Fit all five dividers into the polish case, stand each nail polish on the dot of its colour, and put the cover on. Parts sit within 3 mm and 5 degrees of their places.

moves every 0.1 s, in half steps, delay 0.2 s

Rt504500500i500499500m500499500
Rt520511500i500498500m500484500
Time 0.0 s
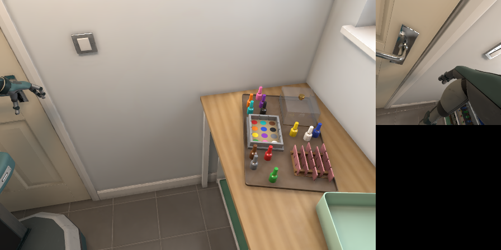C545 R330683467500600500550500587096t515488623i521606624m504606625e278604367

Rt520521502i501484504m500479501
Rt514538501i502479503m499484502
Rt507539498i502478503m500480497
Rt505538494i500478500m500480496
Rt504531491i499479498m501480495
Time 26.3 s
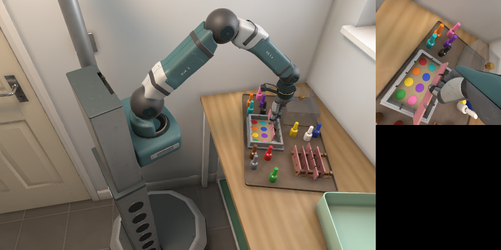C545 R587708453486582445530557577000t536553617i521547620m505540564e521593441

R504506499
R506502499
R502502501500500500500
R499502504
R499502504
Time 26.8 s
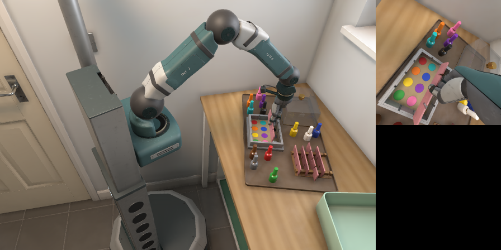C545 R587709453486582445530557577000t536553617i521547620m505540564e522594442

R502502501
R504504499
hold
R500502498
R495502497
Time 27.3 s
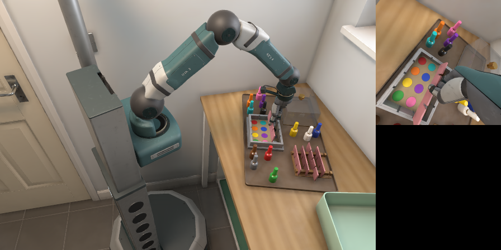C545 R587710453486582445530557577000t536553617i521547620m505540564e522595442

hold
hold
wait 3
R500494500
R500488500
R500484500
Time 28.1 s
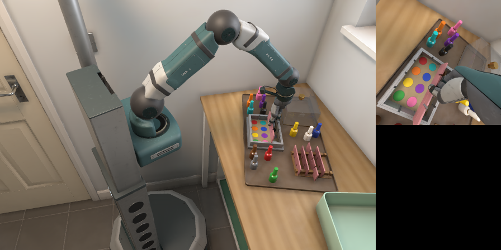C545 R587710453486582445530557577000t536553617i521547620m505540564e522594442

R498484500
R498490500
hold
hold
hold
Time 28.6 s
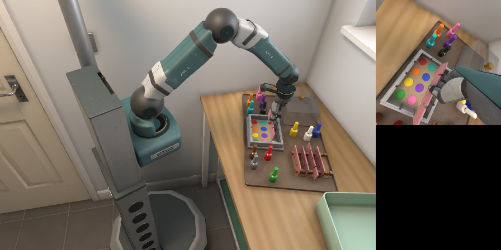C545 R587707453487582445530557577000t536553617i521547620m505540564e521593441

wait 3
R500504500501500498500
R498506500501500496500
R498508500
R500508500
R502508500
R504504499
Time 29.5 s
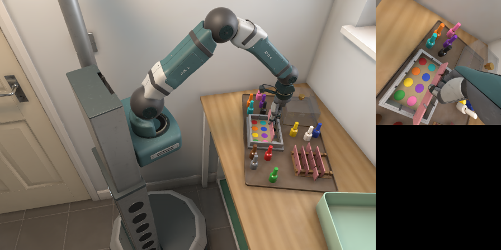C545 R586708453488583445531556577000t536553617i521547620m505540564e521593441

R502502501
R501504504
hold
R503502503
R504504501
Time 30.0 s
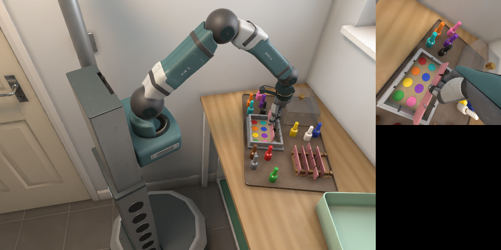C545 R587709453488583445531556577000t536552617i521546620m505540564e521593442

hold
R500504500
R498504500
hold
hold
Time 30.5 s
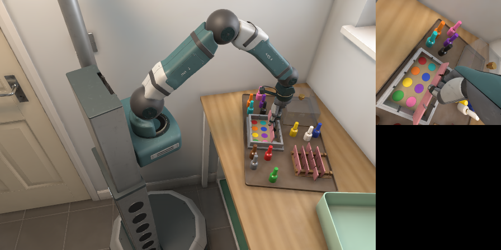C545 R587710453488583445531556577000t536552617i521546620m505540564e522594442

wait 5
R500500498
hold
hold
R500498498
R499496496
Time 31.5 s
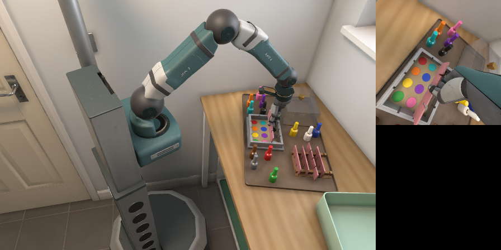C545 R587710453488583445531556577000t536553617i521547620m505540564e522594442

R499496496
hold
R500498498
hold
hold
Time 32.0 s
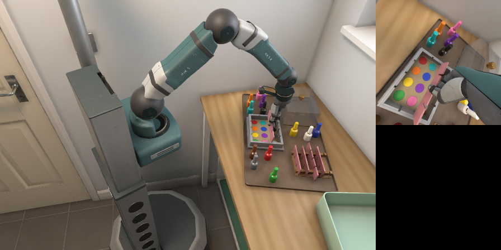C545 R587710452488583445531556577000t536553617i521547620m505540564e521593441

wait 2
R500502500500502500500
hold
R501502498
hold
R501500498500502500500
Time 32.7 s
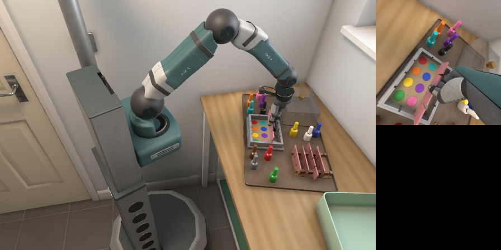C545 R587710452488583445532556577000t536553617i521547620m505540564e521593441

hold
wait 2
R500502500
hold
R500504500
hold
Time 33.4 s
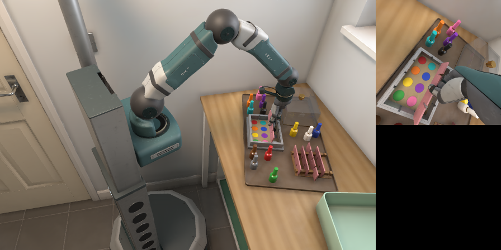C545 R587710452487583445533556576000t536553617i521547620m505540564e522593441

hold
hold
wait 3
R498504500
R496506501
R496512501
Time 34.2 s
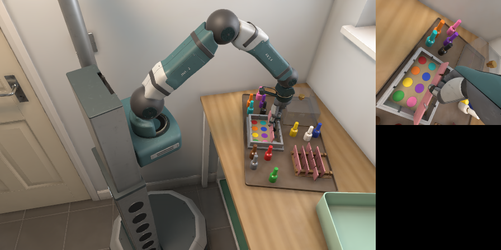C545 R587711452487583445533556576000t536553617i521547620m505540564e522594441

R498516500500498500500
R498518500
R498516500
R498512500
R498508500
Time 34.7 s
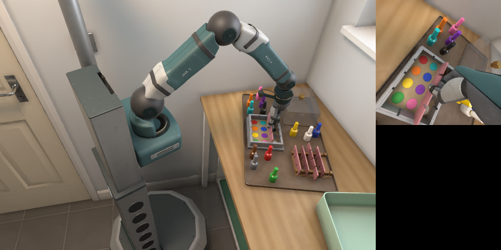C545 R586714453488583445532556577000t536553617i521547620m505540564e523595442

hold
hold
hold
Rt502501500i500499501
Rt502501499i499498500
Rt502501499i499497500
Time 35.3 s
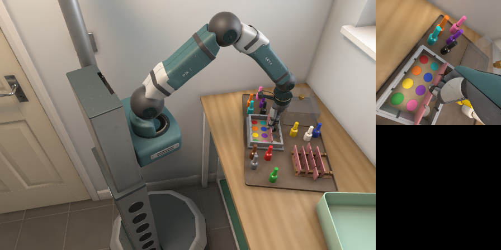C545 R586715453488583445532556577000t536553617i521547620m505540564e523596442

Rt502501499i500499500
Rt502501499i501500501
Rt502501499i501502501
Rt502501499i501503501
Rt503501499i501504501
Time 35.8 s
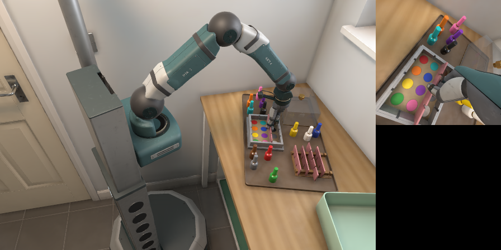C545 R586715453488583445532556577000t542554615i521547622m505540564e523596442

hold
Rt503500500i500504501
Rt503500499i500504500
Ri499503500
R500498500t504500499i499501500
R502482500t503500499i499498500
R508464492500498500500i500496500
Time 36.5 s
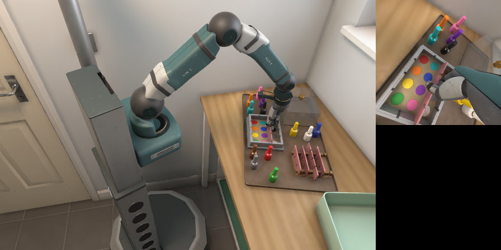C545 R586715453488583445532556577000t547554614i520550621m505540564e523596442

R527462468500496498500i500495500
R545472441499496496500i501498500
R559482423i501500500
R564490416500502498500
R564496416500504498500i500501500
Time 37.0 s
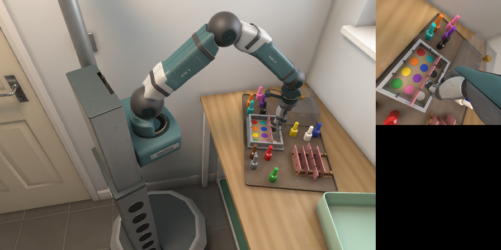C545 R595708442490582444531556577000t549554613i521546622m505540564e524595437

R563500414499504496500
R563502414499504496500
R564506416
R559512421498498499500
R551516432497496497500
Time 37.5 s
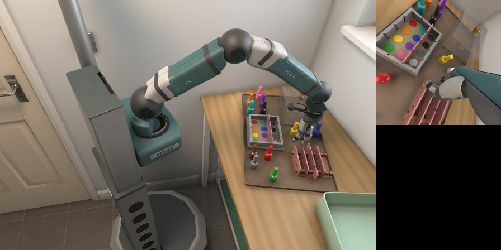C545 R611708420490582444535556575000t549554613i521547622m505540564e532605427

R534516454497494497500
R516514480499494496500
R506510492500496498500
R501506498
R501502498500498500500
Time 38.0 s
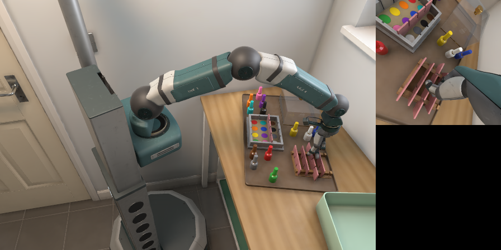C545 R619711410494581442533557576000t549554613i521547622m505540564e537613422

R500500500
hold
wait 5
R499500502
hold
hold
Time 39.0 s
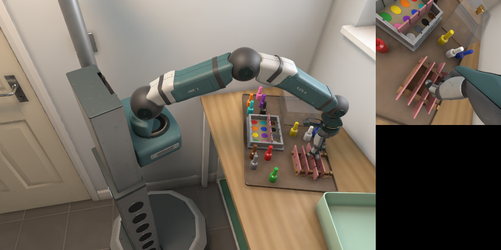C545 R619712410494581442532557576000t549554613i521547622m505540564e537613422

hold
Rt494500502
Rt496500502
hold
hold
hold
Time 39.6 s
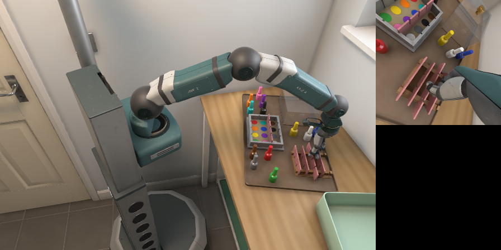C545 R619712410494581442532557576000t545554615i521547622m505540564e537613422

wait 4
R502514500500498500500
R504526501500496500500
R502528501500496500500
R499522502
R498512500
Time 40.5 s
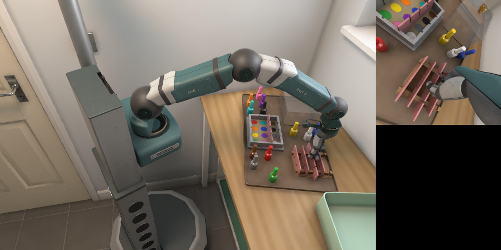C545 R620715410495581442531557576000t545554615i521547622m505540564e538616422

hold
hold
hold
Rt490500502m500501500
hold
Rt489501501
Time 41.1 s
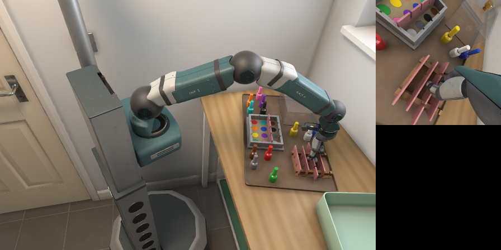C545 R620717410495581442531557576000t545554615i521547622m505540564e538616422

Rt489501500
Rt489499501i500501500
Rt489500501i500502500m500499501
Ri500501500
Rt490500501
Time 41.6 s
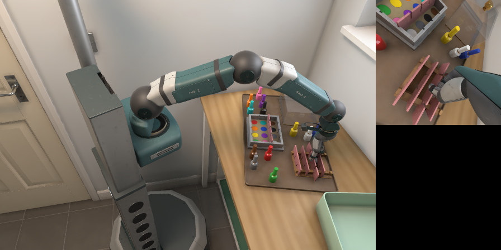C545 R619717410495581442531557576000t536554616i520547621m505541564e538616422

hold
hold
R500482500
R498462500
R491446506500504502500m500501499
R480442519501508504500
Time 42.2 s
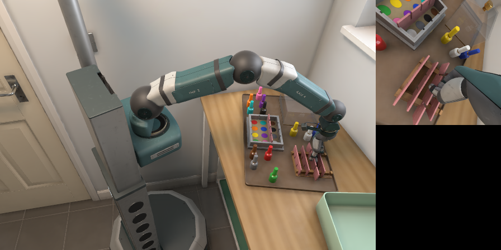C545 R620715411495581442531557576000t536554616i520547621m505540564e537614422

R461448541501508506500
R441458562502506508500
R428472576502504508500
R425484579502500508500
R423494579501498506500
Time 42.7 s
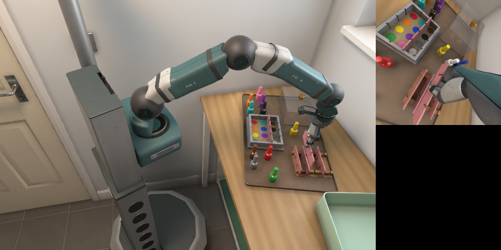C545 R610702420489582443532557576000t536554616i520547621m505541564e529601428

R423498581500496506500
R424504583500496508500
R425510581500496508500
R430518575500498506500
R438520567500500506500
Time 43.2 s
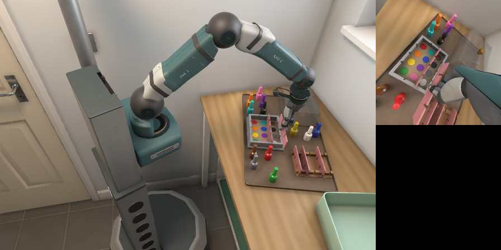C545 R590702442486581443527558577000t536554616i520547621m505541564e520591437

R459520543500504506500
R482520519499506504500
R495514505
R499506502500502502500
hold
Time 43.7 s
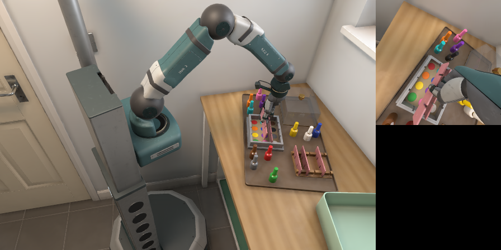C545 R578707453482580443526560576000t536554616i520547621m505541564e518591442

R500502500
hold
hold
hold
hold
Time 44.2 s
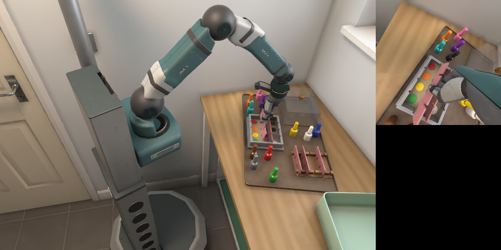C545 R578707454481580443526560576000t536554616i520547621m505541564e519591442

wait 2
R494502501501500496500
R488504503502500491500
R491506504502498493500
R497506503
R500508500500500500500
R500506500
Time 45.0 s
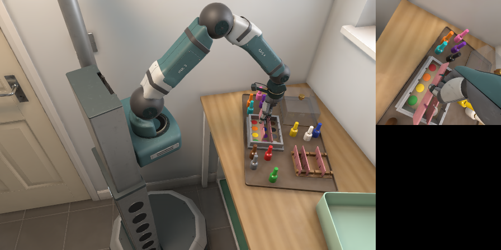C545 R577708454485581444527558577000t536554616i520547621m505541564e517589442

R502502500
R504502499
R503502497
R499502496
R499502496
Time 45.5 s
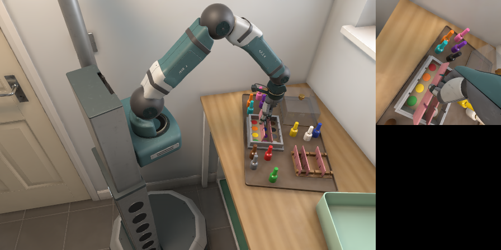C545 R577709454484581444528558576000t536554616i520547621m505541564e518590442

R501502498500502500500
R504502499
R502502501500500500500
R500502502
R497502503
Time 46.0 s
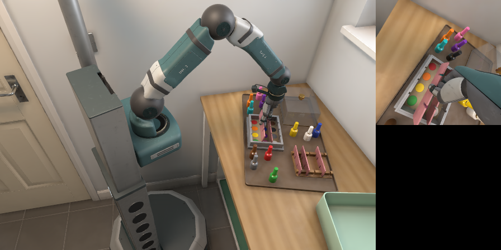C545 R578710454484581444528558576000t536554616i520547621m505541564e518590442

hold
hold
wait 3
R498502499
R496506499
R496512499
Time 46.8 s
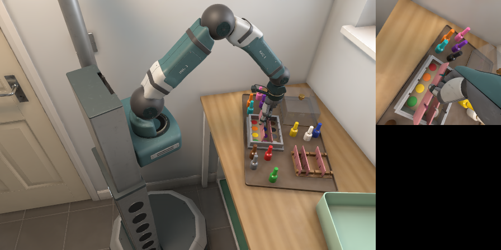C545 R577710454484581444528558576000t536554616i520547621m505541564e518590442

R496518501
R496520501
R496518501
R498512500
R498506500
